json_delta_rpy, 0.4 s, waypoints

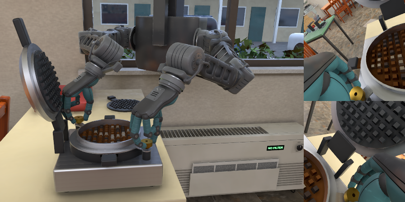R 695 14 968, 0 0 -100, 83 -56 0, 22, tips 16 27 124, 24 64 125, 6 64 125, -10 40 61. L 740 272 970, 0 0 -100, -91 41 0, 22, tips 15 -28 124, 24 -65 126, 6 -65 125, -10 -40 61. Base. Camera 1285 556 1261, -85 -43 -29, -45 89 2

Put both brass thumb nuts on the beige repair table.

{"right": {"position": {"x": 1.0, "y": 0.9, "z": 0.5}, "rotation": {"roll": -0.3, "pitch": 0.0, "yaw": 43.4}, "grip": 0.07, "thumb": {"thumb_x": 1.4, "thumb_y": 23.5, "thumb_z": -7.7}, "index": {"index_x": -1.9, "index_y": -11.4, "index_z": -3.5}, "middle": {"middle_x": -0.2, "middle_y": -9.1, "middle_z": -3.7}, "ring": {"ring_x": 0.0, "ring_y": 0.0, "ring_z": -2.6}}, "left": {"position": {"x": 1.1, "y": 0.6, "z": 0.5}, "rotation": {"roll": 0.2, "pitch": -0.3, "yaw": 43.3}, "grip": 0.07, "thumb": {"thumb_x": 2.5, "thumb_y": -21.7, "thumb_z": -7.0}, "index": {"index_x": -2.0, "index_y": 11.5, "index_z": -3.2}, "middle": {"middle_x": 0.1, "middle_y": 9.8, "middle_z": -4.0}, "ring": {"ring_x": 0.0, "ring_y": -0.1, "ring_z": -2.5}}, "base": {"forward": -0.1, "left": 0.1, "turn_left": 0.0}}
